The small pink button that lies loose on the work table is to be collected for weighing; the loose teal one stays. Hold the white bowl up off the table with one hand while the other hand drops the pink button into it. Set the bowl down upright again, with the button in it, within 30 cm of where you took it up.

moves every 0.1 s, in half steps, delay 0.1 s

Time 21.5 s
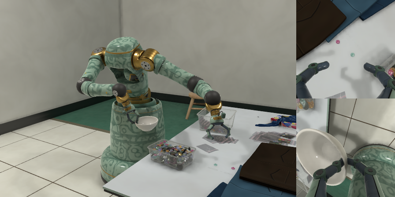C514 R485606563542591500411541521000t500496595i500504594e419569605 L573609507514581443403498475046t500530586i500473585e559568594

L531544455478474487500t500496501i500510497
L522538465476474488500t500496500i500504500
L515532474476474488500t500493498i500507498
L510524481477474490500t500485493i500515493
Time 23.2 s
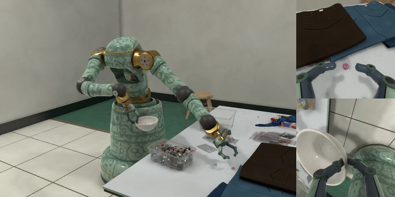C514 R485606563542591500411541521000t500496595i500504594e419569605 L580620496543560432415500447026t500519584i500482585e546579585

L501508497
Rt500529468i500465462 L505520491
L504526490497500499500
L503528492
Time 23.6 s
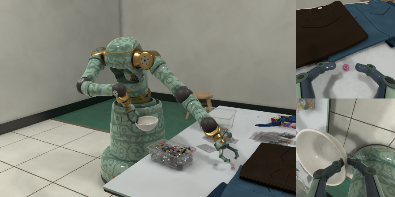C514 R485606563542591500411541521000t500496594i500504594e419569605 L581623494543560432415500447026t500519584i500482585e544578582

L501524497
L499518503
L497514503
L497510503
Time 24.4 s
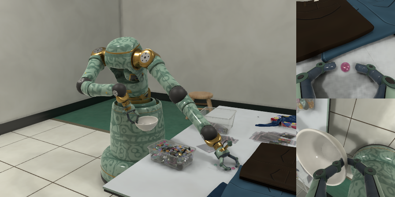C514 R485606563542591500411541521000t500496594i500504594e419569605 L581630493543558431415500447026t500519584i500482585e536575572

Lt500494500i500505500
hold
Li500505500
Li500505500
Li500505500
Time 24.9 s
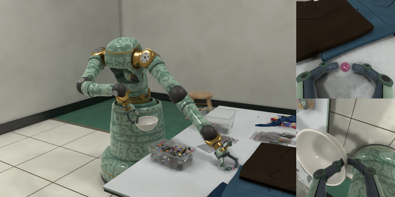C514 R485606563542591500411541521000t500496594i500504594e419569605 L581630493543558431415500447017t500514584i500486585e536575572

Lt500498500i500505500
Lt500497500i500505500
Li500505500
Lt500500501i500501500
Lt500499499i500504498
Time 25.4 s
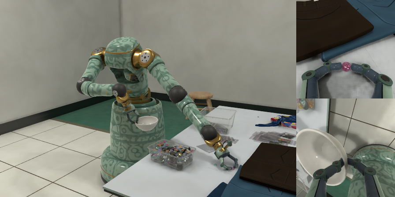C514 R485606563542591500411541521000t500496594i500504594e419569605 L581630493543558431415500447010t500512583i500491584e536575572

Lt500497498i500506496
hold
L500496504i500506497
L500488504
L500480504
L500476504t500498499i500504498
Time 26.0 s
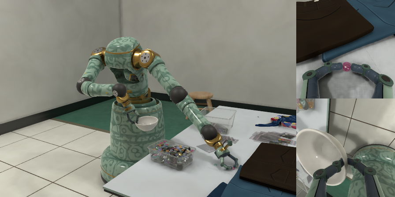C514 R485606563542591500411541521000t500496594i500504594e419569605 L581629493543559432415501447010t500512584i500491584e538577575

L500470504t500498500i500503499
L498464505
L497468503i500504499e522496517
Rt500529467i500465463 Lt500497499
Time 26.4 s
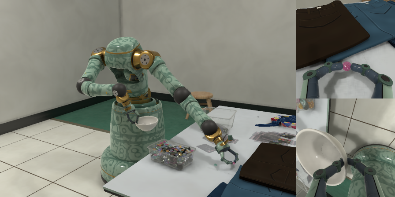C514 R485606563542591500411541521000t500496594i500504594e419569605 L581624493543559432415500447010t500512584i500492585e541578579

L499492503
hold
hold
Le490506496
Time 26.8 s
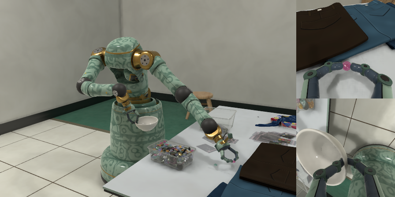C514 R485606563542591500411541521000t500496594i500504594e419569605 L581623493543559432415501447009t500512584i500492585e543577580

Le479516496
Le469522493
Le465522488
Le462516485
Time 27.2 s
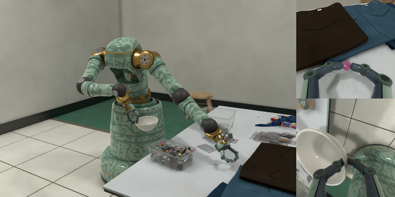C514 R485606563542591500411541521000t500496594i500504594e419569605 L581622493543559432415500447009t500512584i500492585e538581579

Le463512483
Le462508481
Le463504478
Le464498476
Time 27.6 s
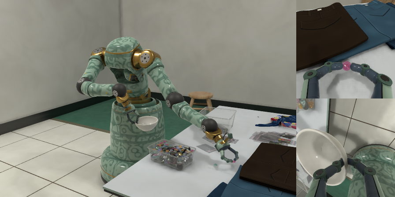C514 R485606563542591500411541521000t500496594i500504594e419569605 L581622493543559432415500447009t500512584i500492585e530584576

Le467492472
Le469486472
L497498503e473482472
Le478480472
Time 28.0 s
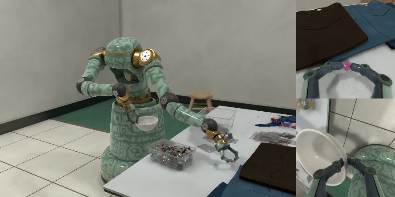C514 R485606563542591500411541521000t500496594i500504594e419569605 L581622493544559432416500446009t500512584i500492585e524582571

Le482476471
L499496503e486472471
Le491470473
Le496470474
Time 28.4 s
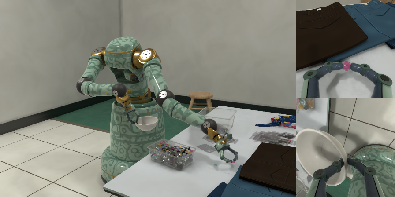C514 R485606563542591500411541521000t500496594i500504594e419569605 L581623493544559432416501446009t500512584i500492585e520576565

L499496503e499468477
Le505466481
L499494503500502500500e508466484
L494484513503502503500e489466479
